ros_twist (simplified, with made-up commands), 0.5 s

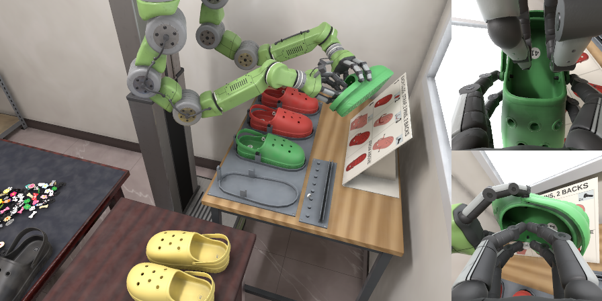R 583 47 296, 85 41 -32, 27 -87 -41, 0, tips 19 -7 146, 18 6 146, -18 12 147, -18 -14 147. L 635 70 304, 60 -71 -37, -26 27 -93, 110, tips 18 74 142, 18 -51 149, -18 -42 148, -18 65 143. Base. Camera 571 -1011 898, -28 70 -66, 94 34 -3

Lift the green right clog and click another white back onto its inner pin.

right_twist: {linear: {x: 0.018, y: 0.005, z: -0.005}, angular: {x: -0.01, y: 0.01, z: -0.02}}
right_gripper: {position: 0.000}
right_thumb: {thumb_x: 0.000, thumb_y: 0.000, thumb_z: 0.000}
right_index: {index_x: 0.000, index_y: 0.000, index_z: 0.000}
right_middle: {middle_x: 0.000, middle_y: 0.000, middle_z: 0.000}
right_ring: {ring_x: 0.000, ring_y: 0.000, ring_z: 0.000}
left_twist: {linear: {x: 0.000, y: 0.000, z: 0.000}, angular: {x: 0.00, y: 0.00, z: 0.00}}
left_gripper: {position: 0.095}
left_thumb: {thumb_x: 0.000, thumb_y: 0.000, thumb_z: 0.000}
left_index: {index_x: 0.000, index_y: 0.002, index_z: -0.002}
left_middle: {middle_x: 0.000, middle_y: 0.000, middle_z: 0.000}
left_ring: {ring_x: 0.000, ring_y: 0.002, ring_z: 0.000}
cmd_vel: {linear: {x: 0.000, y: 0.000}, angular: {z: 0.000}}
